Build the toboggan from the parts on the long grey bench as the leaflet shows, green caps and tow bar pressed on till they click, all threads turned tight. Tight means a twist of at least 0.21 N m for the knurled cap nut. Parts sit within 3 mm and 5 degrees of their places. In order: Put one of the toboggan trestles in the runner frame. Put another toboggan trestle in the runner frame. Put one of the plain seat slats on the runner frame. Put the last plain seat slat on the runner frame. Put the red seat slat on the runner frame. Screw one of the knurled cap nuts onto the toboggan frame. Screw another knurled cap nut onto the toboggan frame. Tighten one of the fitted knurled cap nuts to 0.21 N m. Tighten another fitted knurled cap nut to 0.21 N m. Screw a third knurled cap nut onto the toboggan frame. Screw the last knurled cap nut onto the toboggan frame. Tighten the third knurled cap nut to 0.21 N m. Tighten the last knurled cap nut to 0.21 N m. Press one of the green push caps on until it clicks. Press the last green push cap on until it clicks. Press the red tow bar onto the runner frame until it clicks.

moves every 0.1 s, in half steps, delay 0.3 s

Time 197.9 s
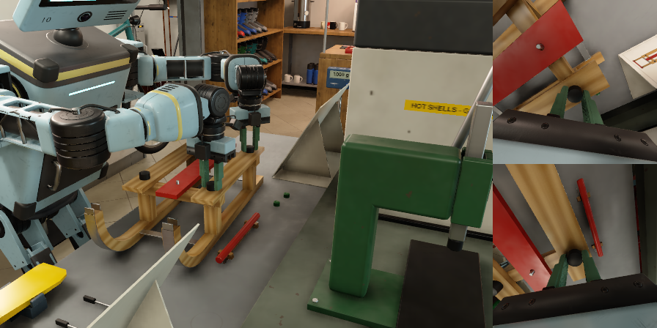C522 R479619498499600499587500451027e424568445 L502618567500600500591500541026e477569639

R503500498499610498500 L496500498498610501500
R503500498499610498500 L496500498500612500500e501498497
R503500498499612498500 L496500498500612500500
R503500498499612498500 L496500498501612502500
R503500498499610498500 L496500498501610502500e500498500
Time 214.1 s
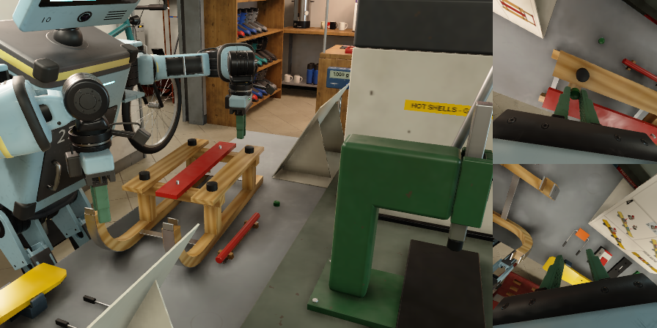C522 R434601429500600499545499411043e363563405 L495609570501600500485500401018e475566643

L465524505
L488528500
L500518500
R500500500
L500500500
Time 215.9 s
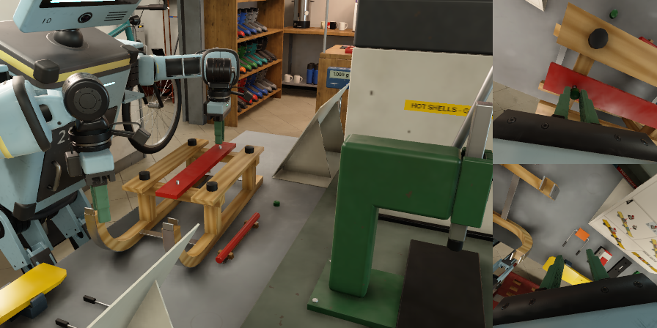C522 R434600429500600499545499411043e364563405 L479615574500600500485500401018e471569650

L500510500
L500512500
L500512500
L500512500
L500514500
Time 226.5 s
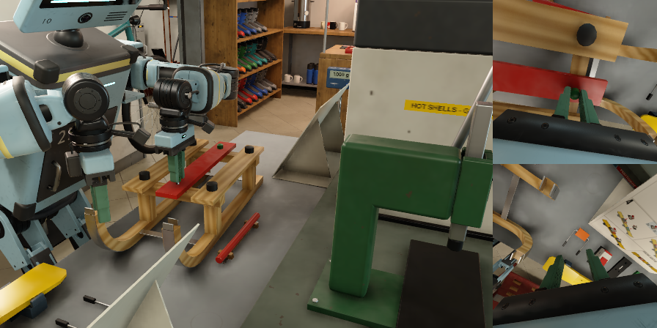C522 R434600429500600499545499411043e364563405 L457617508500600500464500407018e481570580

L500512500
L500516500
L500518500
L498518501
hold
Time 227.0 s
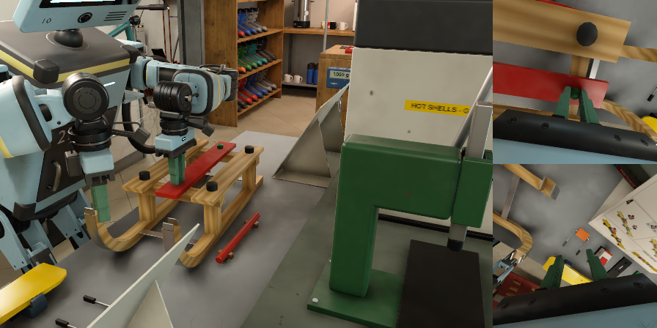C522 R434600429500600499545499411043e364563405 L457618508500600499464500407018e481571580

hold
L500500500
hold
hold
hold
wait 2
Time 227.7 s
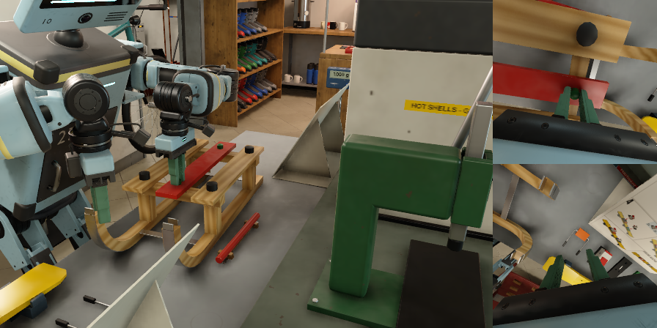C522 R434601428500600499545499411043e364564405 L457619507500600500464500407018e481571580

L498498501
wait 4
R500500500500500500489 L498496501501500502516
hold
hold
R500502500
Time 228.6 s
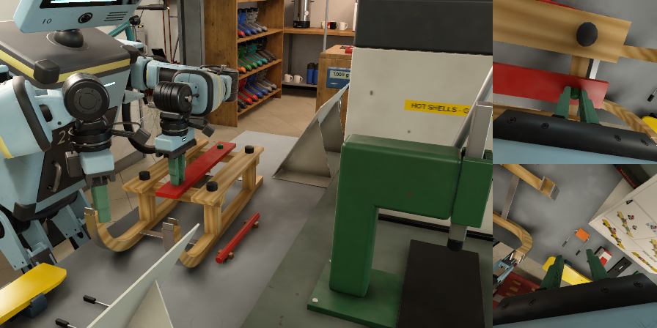C522 R434600428500600499545499411042e364563405 L457618508500600500464500407019e481571580

R506504506501498502500 L503490501
R517506513502492503500 L502472503
R534508524503484508500 L510450515500498500500
R549512533504478510500 L520434535500496500500
R560514542508474512500 L534438557500494500500e513462558
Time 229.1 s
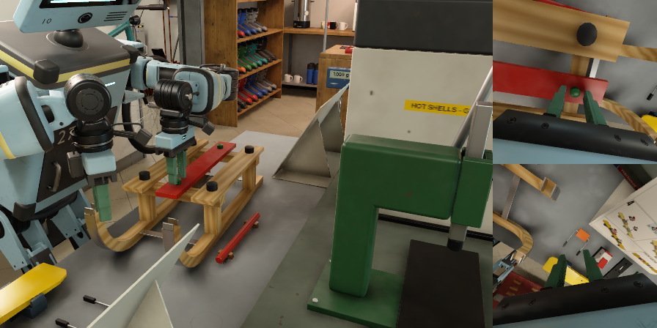C522 R435601429500600500546500411032e364564405 L457617508500600500464500407034e481571580

R565516546509472514500 L545460578500490500500e514456586
R568518547509470514500e586488535 L552480590500488500500e512468604
R568518547509470511500e583484542 L553492594500488500500e506490603
R569514546511472510500e585492548 L554496596503490501500e500502602
R568516547512472511500e582490555 L553496594503490501500e494504599
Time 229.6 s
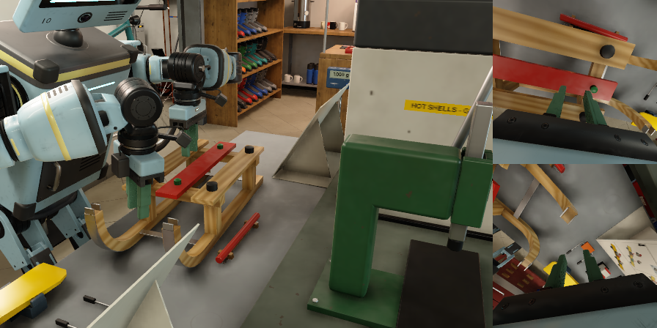C522 R450605439488599505564511424032e383564410 L465603522500600500470500405034e483562592

R567518545511472510500e581492560 L554496593500488500500e487506598
R567514545513472509500e578500567 L554494593500488500500e480504596
R560516542513474509500e571504571 L554496596500488500500e477504590
R553514535510478508500e560496568 L553496594502488499500e471504585
R542508528508484505500e546494558 L554496593502488499500e468504580
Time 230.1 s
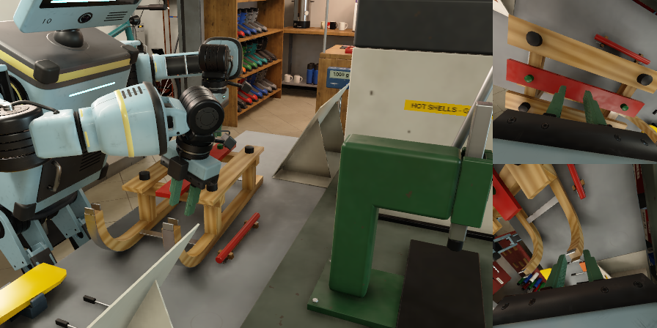C522 R469609451476596510580526446032e406561424 L480601548500600500480500402034e483561620

R529506520507488503500e532500543 L554496593501488502500e463504573
R516504511 L549496588501490502500
R508504505500498500500 L544498576502492499500
L535498558502492499500
L524498542500494500500
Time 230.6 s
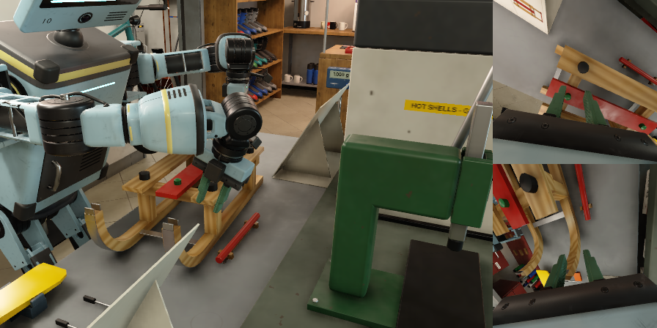C522 R480611459468594514586535463032e421561441 L494600573499600500491500400034e475562643

L513498525
L506498510
hold
hold
hold
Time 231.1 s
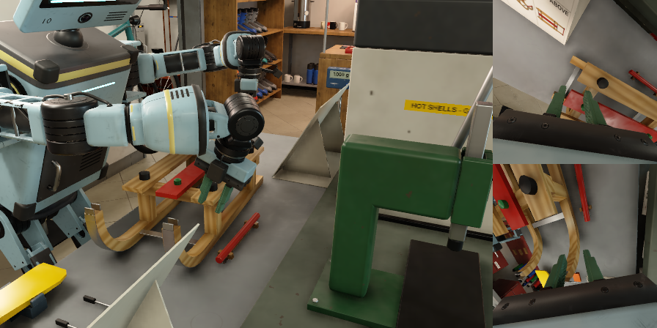C522 R481612460468594514586535463032e422561442 L501600586499600500495500400034e469563652

B500502500
B501506501
L501502502 B503512501
B504519502
B505524502
B506529503
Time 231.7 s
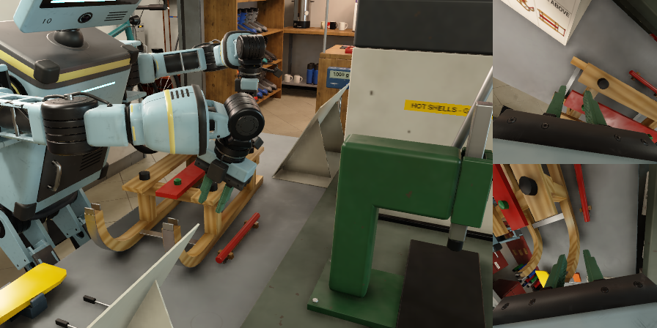C522 R481612460468594514586535463032e423561443 L501599586500600500496500400034e469563653

B506532503
B506534503
B507535503
R500500500 B507534503
B506532503
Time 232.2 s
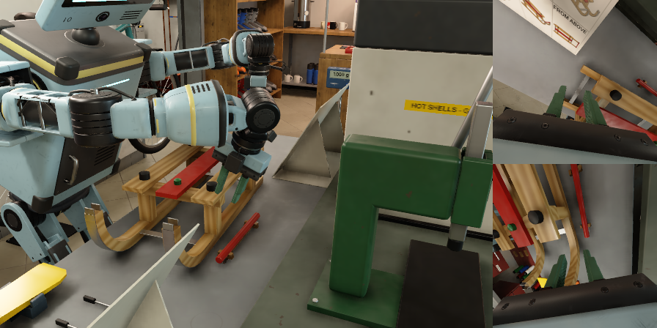C522 R490612473468594513586535464032e431561455 L509600599499600500496500400034e476563665

B506529503
B505525503
B504519502
B503513501
B501507501
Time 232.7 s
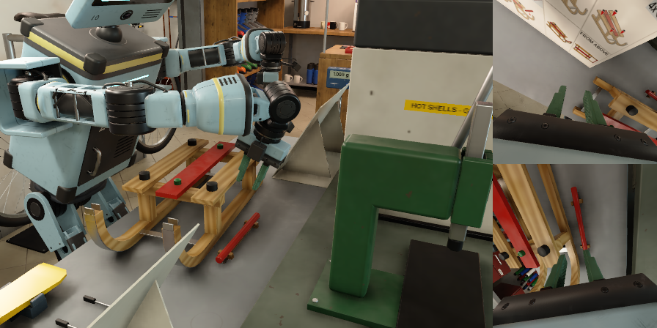C522 R501612490467594513587535465032e443561471 L519600616499600500498500400034e485563682

hold
hold
hold
hold
hold
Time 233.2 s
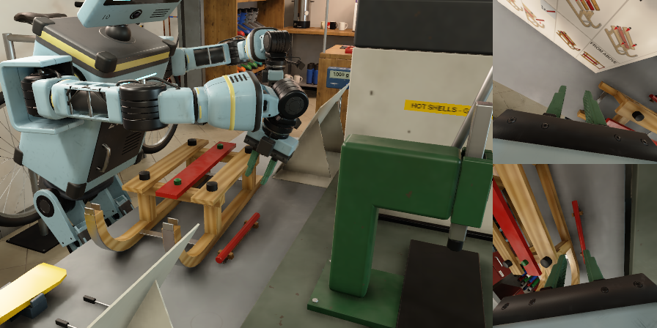C522 R505612496467594513587535465032e447561477 L522600622499600500498500400034e488563688

hold
hold
R505518497
R513538495
R515564494
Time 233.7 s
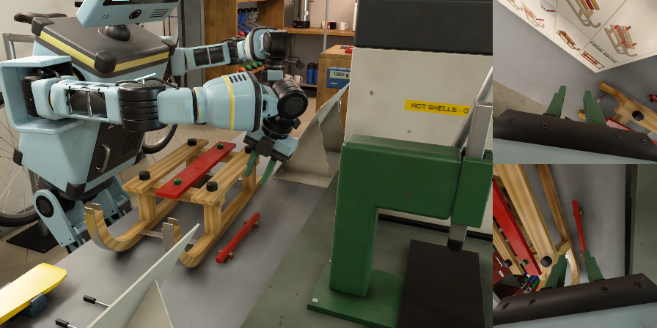C522 R505612496467594513587535465032e446561477 L522600622499600500498500400034e488563688

R511578496
R502580499
R492570502
R488552503
R490536503
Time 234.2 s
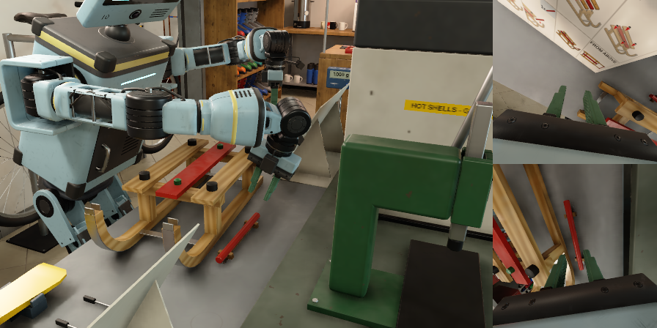C522 R507622495467594513587535465032e449568480 L522600622499600500498500400034e488563688

R495518503
hold
hold
hold
hold
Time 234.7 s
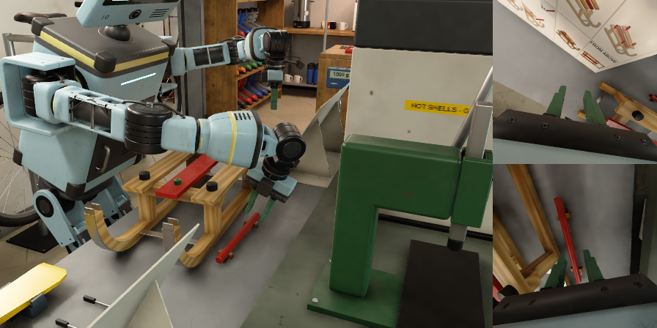C522 R505637495467594513587535465032e447574479 L522600622499600500498500400034e488563688

R492508498503500505500
R481520495506502510500
R472534496506502515500
R468540498506502515500
R472544503
R475544505502502503500
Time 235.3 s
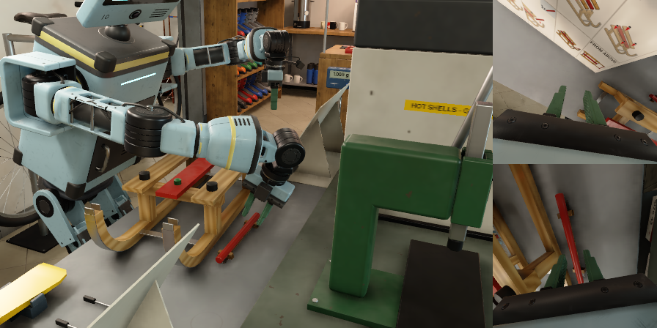C522 R502639495463592516585540465032e447576479 L522600622499600500498500400034e488563688

R481538507
R487528505
R493514504
R498506501
hold
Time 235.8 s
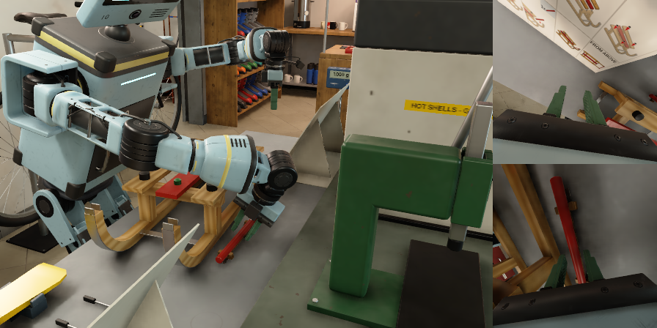C522 R496650496458589519582546466032e445583477 L522600622499600500498500400034e488563688

hold
hold
R500500500500500500468
hold
hold
hold
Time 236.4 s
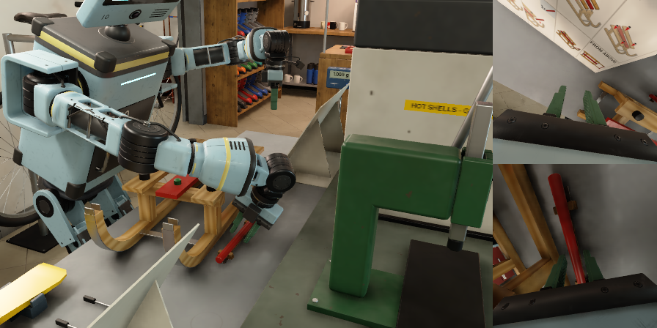C522 R495652496458589519582546466031e444584476 L522600622499600500498500400034e488563688

R503490498
R513472495
R524448490
R535424484
R533406478496504500500
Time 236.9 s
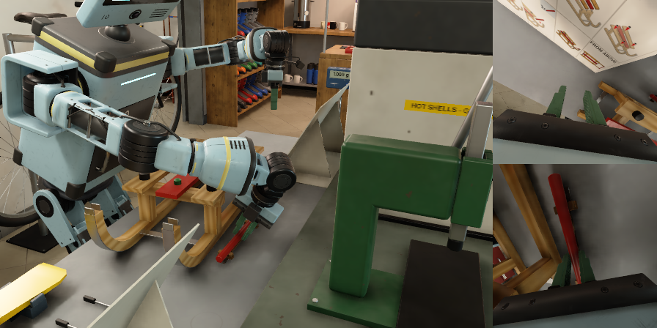C522 R496650496458589519582546466016e444583477 L522600622499600500498500400034e488563688

R523400472493510500500
R503406466487520498500
R477422462485528498500
R460440464484532496500
R450456467484532496500
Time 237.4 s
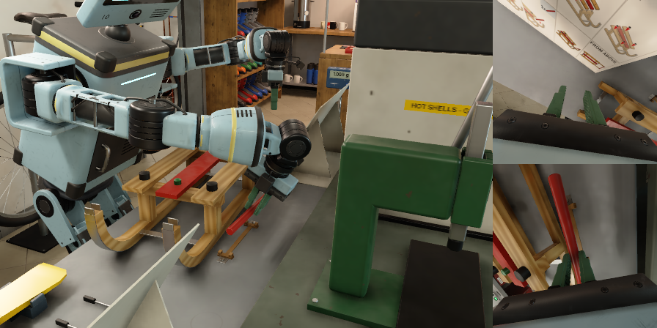C522 R503630491459589518581545461016e449573481 L522600622499600500498500400034e488563688

R448466471484534496500e436472429
R444474473485534495500e433472435
R441476472485534495500
R440478470485534495500
R441480472488534496500
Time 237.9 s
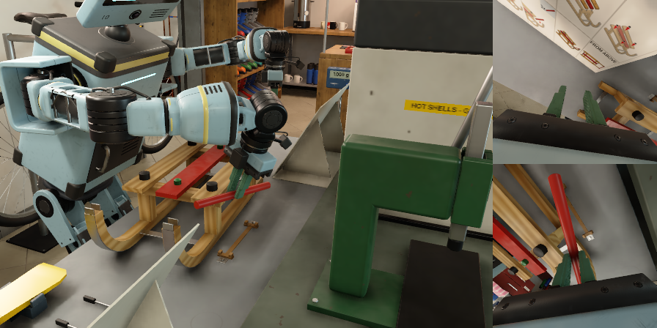C522 R491614481468594513565532431016e435563462 L522600622499600500498500400034e488563688

R441478472488534496500
R441478472487536494500
R441480472489536493500
R441478472490534494500
R443478471490534494500
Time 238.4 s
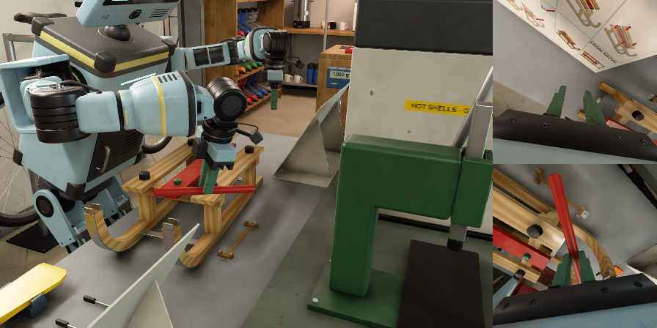C522 R475608474478597509540518410016e416558448 L522600622499600500498500400034e488563688

R443478471491536493500
R441480472491536493500
R440480473490534492500
R441478472492534491500
R441480472493536492500
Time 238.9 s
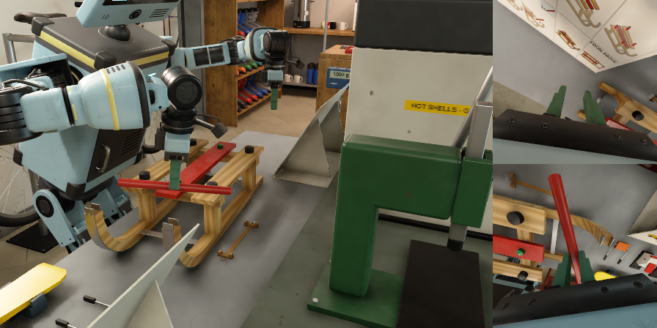C522 R461603467487599506512508401016e395556440 L522600622499600500498500400034e488563688

R441486472495536491500
R448506475495532491500
R460532480496524493500
R476546487498516497500
R490542494
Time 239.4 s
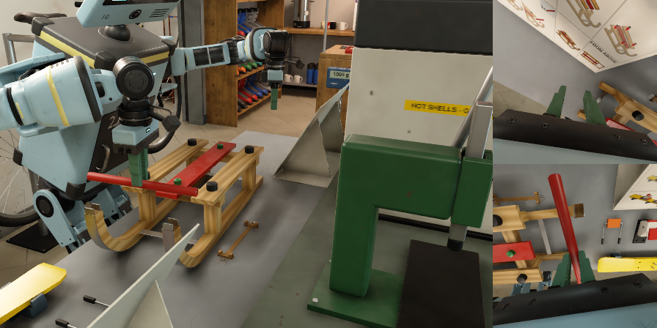C522 R443598459497600501476500403016e374558437 L522600622499600500498500400034e488563688

R497528499
R501514502
hold
hold
hold
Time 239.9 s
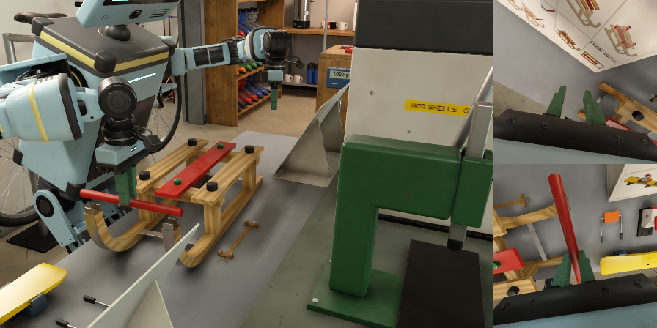C522 R439608457500600500467500406016e365562438 L522600622499600500498500400034e488563688

hold
R500500500
R498504501499500498500
R497508502
R497510502499498498500
R497510502
R498510501
R500510500
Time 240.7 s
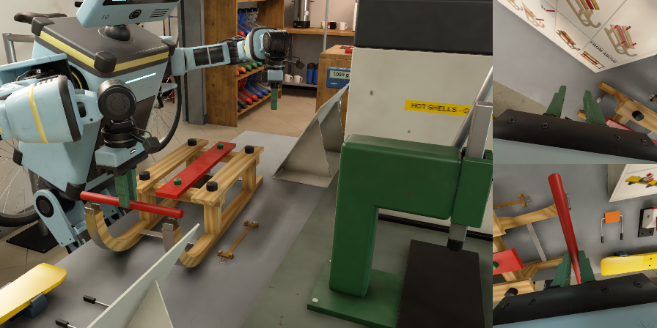C522 R438609457501600499467499406016e364563438 L522600622499600500498500400034e488563688

R500510500
R500510500
R500510500
R500510500
R500510500
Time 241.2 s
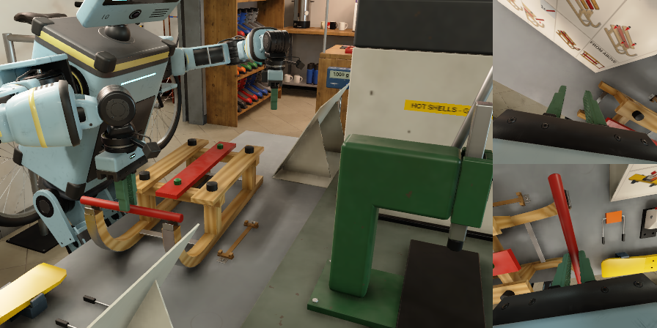C522 R438612457501600499468499405016e364563438 L522600622499600500498500400034e488563688

R500510500
R500510500
R500510500
R500510500
R500510500
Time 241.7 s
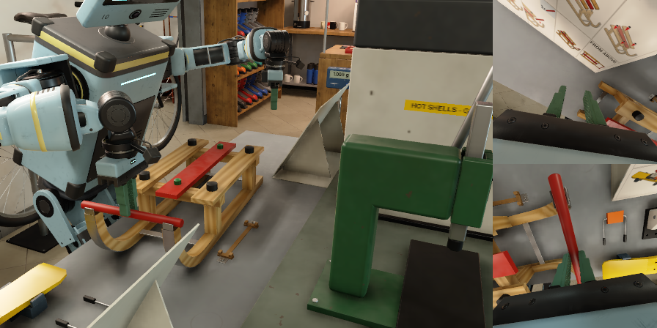C522 R438615457501600499468499405016e363564438 L522600622499600500498500400034e488563688

R500514500
R500516500
hold
R502502499
hold
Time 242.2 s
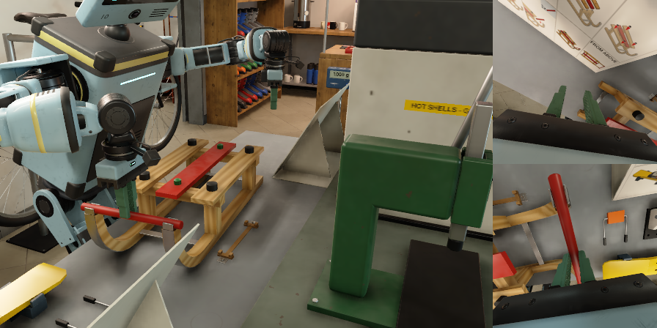C522 R438616457501600499468499405016e363564438 L522600622500600500498500400034e488563688

hold
hold
hold
hold
R502498499
R502496499
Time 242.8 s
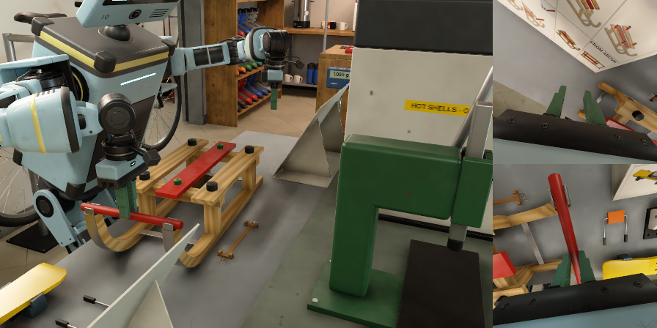C522 R438616457501600499468499405016e363564438 L522600622499600500498500400034e488563688

hold
hold
hold
R500500500
hold
hold
hold
R500500500500500500516
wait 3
R500492500
R500470500
